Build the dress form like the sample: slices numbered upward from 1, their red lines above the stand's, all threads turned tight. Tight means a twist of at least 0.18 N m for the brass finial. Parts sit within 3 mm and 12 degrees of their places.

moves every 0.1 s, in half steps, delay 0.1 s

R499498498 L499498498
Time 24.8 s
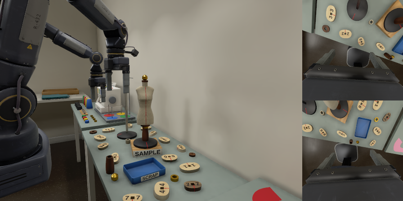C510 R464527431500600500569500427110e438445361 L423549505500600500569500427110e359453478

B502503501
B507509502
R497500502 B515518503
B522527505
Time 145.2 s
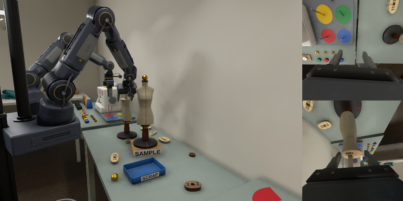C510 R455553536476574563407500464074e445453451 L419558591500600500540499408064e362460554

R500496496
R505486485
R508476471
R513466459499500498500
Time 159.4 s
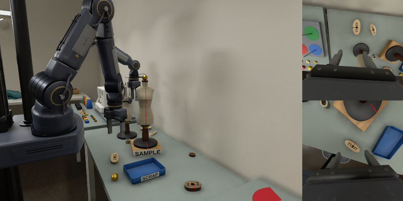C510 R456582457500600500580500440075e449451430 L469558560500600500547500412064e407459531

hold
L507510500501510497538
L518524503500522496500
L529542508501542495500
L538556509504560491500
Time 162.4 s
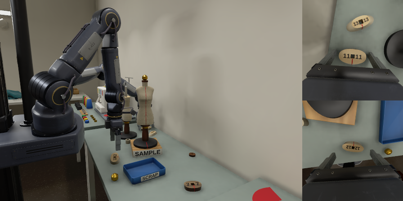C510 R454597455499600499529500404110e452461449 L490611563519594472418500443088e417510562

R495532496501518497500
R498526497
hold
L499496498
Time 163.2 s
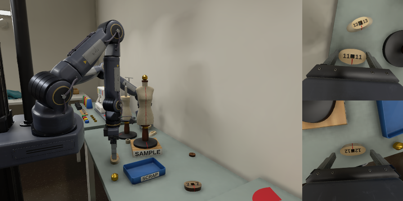C510 R454603454500600500518500402110e454467456 L489606563520594472418500443085e416503561

L498402492503478501500
L496390486503470501500
L493388481501462502500
L492390479501456502500
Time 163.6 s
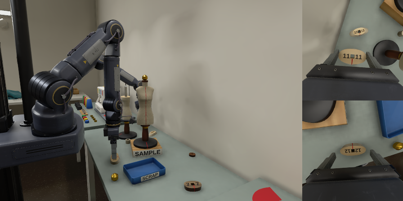C510 R454603454500600500518500402110e454466455 L489585561524594477430501428085e410484557

L490388476502452503500
L486392473500452504500
L483396473499450503500
L481394469500448500500
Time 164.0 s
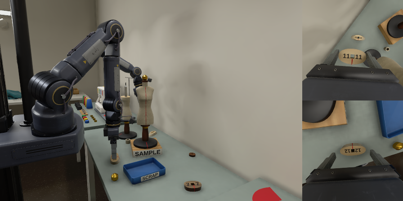C510 R454603454500600500518500402110e454467455 L487561556529595487460500409085e402464545

L477396465500448500500
L472400465500448500500
L466404462500448500500
L459406459499450498500
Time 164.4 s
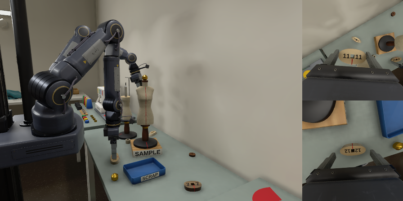C510 R454603454500600500518500402110e454467455 L482539549532595500498500400085e391450531

L447412455499452498500
L437426454501458497500
L431452455501470497500
L431476460499480498500
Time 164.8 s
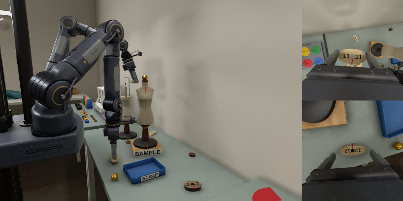C510 R454603454500600500518500402110e454467455 L470522540532594511531500405085e374443523

L448494473
L470504485
L486506492
hold
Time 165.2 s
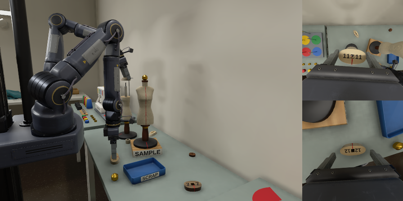C510 R454603454500600500518500402110e454467455 L460521535532594512537500407085e367442523

hold
hold
R499514498 L497506499
R501530497 L497516499503498501500
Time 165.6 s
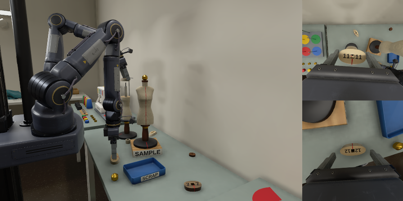C510 R454604454500600500518500402110e455468456 L460522534532594512536500407085e367442523

R499536498 L497528499
R499532498 L499534498500500500500
R499524498 L499538498
R499512498500502500479 L499536498
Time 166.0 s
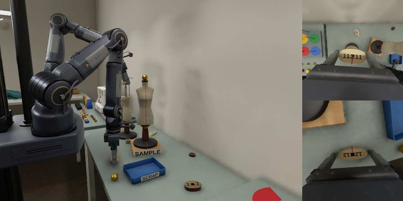C510 R454611454500600500518500402110e458475461 L460529535532594513537500407085e370442523

R499504498 L499534498
L497532499502500496500
L499516503510500478500
L500500504517500459500
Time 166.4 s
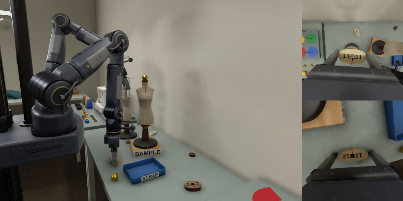C510 R454612454500600500517500401100e458476462 L460536535538591516537501407085e371442522

L499494503516500460500
L500494500511500472500e481494481
L501494502508498479500
L499494503508498479500e497492464
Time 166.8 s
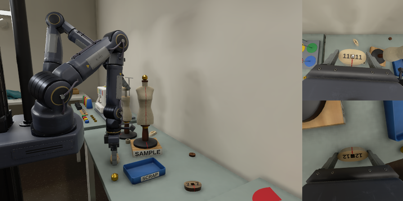C510 R454612454500600500517500401092e458476462 L461535535558578523537500407085e365441519

L499496503508500479500
L497502499504500491500e512494455
L496512500500500507500
L498524501497500514500
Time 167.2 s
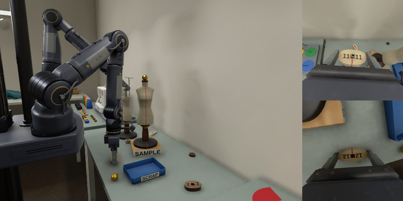C510 R454612454500600500517500401092e458476462 L461536535563574525537500407085e367440512

L498542501
L497550499
L497536499
L497516499
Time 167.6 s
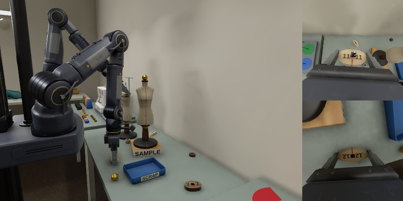C510 R454612454500600500517500401092e458476462 L461544535560576524537500407085e378440503

hold
hold
hold
R497480499 L498498501500500500517
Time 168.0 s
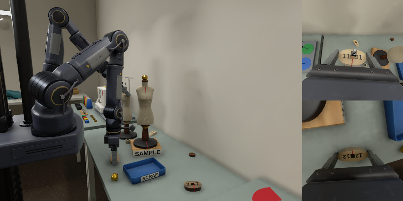C510 R454612454500600500517500401092e458476462 L461545535560576524537500407085e379440500

R499456498500498500500
R499426503501484502500
R497404507501468502500 L499498498
R493392516499450503500
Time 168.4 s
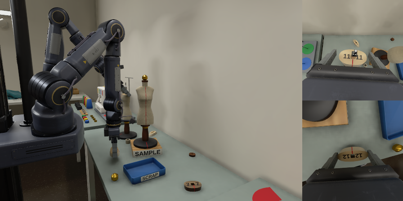C510 R454598455499600500528501404092e452461449 L461545535560576524537500407102e379440501

R491390524498438504500 L495496496
R493392530496430505500 L485488495
R493400535496424505500 L473480491
R492406540496420505500 L463470485
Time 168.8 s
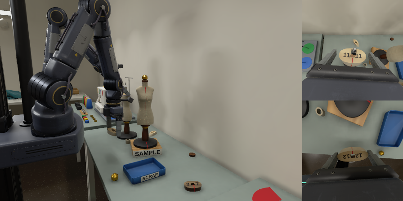C510 R453575461497600497571500430092e444448427 L458543534560576524537500407102e373439505

R490412546495420503500 L456466485
R491418550495420503500 L456474501498498504500
R492422552495418503500 L458488523496494509500
R494428555497418502500 L453502557493486519500
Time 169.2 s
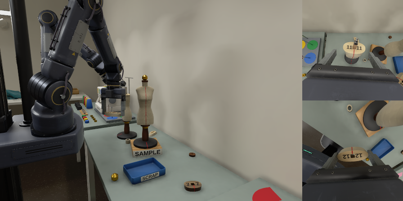C510 R451557471499600492599500483092e442445419 L449538534557579524539500408102e356441518

R496430559497416499500 L445512583489480525500
R495434561499416498500 L445522594485480530500
R494436564500416500500 L452528595483482534500
R498440567501418502500 L463532593481488535500
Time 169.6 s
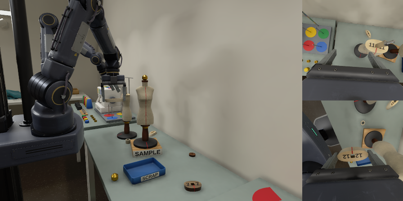C510 R450542484505600491590500545092e442446421 L438542554535591521552500414102e358441522

R500444570502420503500 L471534590480496536500
R500444577504418502500 L474540593480502536500
R501448579504420502500 L479544590480508533500
R501450583503418505500 L485544584484510528500
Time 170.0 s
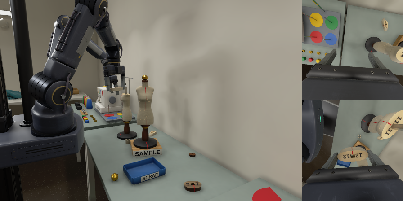C510 R450530501506600496548500588092e446449428 L433551573511599506551500414102e380445528

R506456587504420507500 L492538572489508521500
R514464592502422508500 L498526550494504513500
R518472592501426506500 L498514527
R522482587500434504500 L499506510
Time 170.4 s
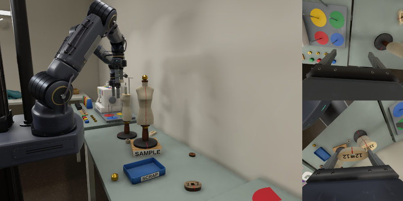C510 R453522521502600499492501600092e451457443 L432557585500600500548500412102e391453536

R527492575502448503500
R524502551501466502500
R518504526503480501500
R508502509502492499500
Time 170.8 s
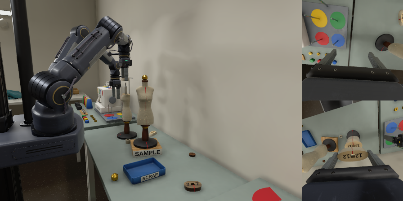C510 R458522533500600500464500593092e453465455 L432558586500600500548500412102e392453536

hold
L499498498
hold
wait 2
R500498496 L501496497
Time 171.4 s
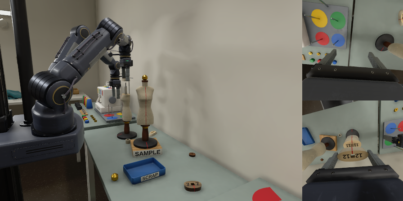C510 R458522534500600500464500593092e453466455 L432558586500600500548500412102e392453536

hold
R500498496
R500498496
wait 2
R498508497
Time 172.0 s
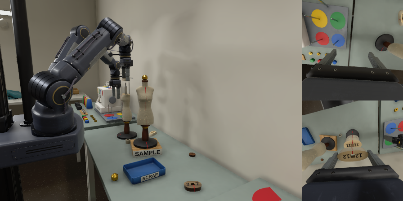C510 R458522534500600500464500593092e453466455 L432557586500600500548500412102e392453536

R496518498
R498528497
R498534497
R498538497
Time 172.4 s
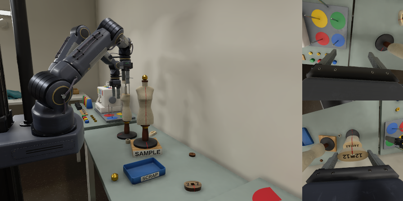C510 R458528533500600500464500593092e454467455 L432557586500600500548500412102e392453536

R498540497
R498542497
R499542498
R499540498
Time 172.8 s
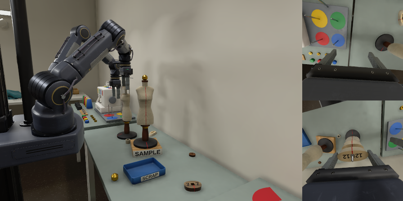C510 R458537533500600500464500593092e456468456 L432557586500600500548500412102e392453536

R499536498
R499524498
R499512498
R499504498
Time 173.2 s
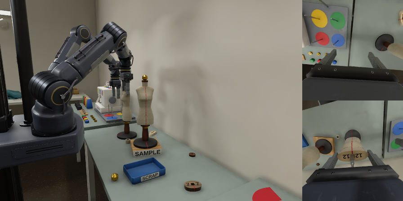C510 R458543533500600500464500593092e457470456 L432557586500600500548500412102e392453536

hold
hold
R498500497500500500517
R500498496
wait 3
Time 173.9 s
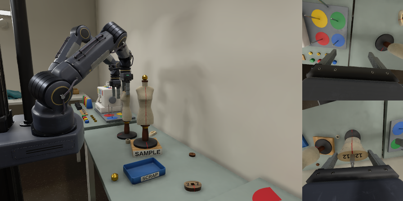C510 R458543533500600500464500593109e457470456 L432557586500600500548500412102e392453536

R499494498 L500498496
R499478498
R502462496500502500500
R517456494500514500500
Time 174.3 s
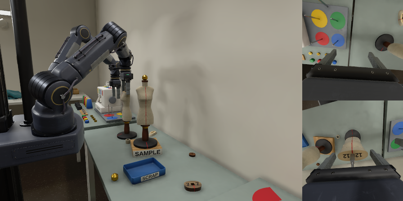C510 R458540533500600500464500593109e456469456 L432557586500600500548500412102e392453536

R539464491500532500500 L501498497
R566482478500552500500 L514500492500496500500
R588498468500566500460 L535502484498490501500
R594512459500576500460 L564506471498480501500
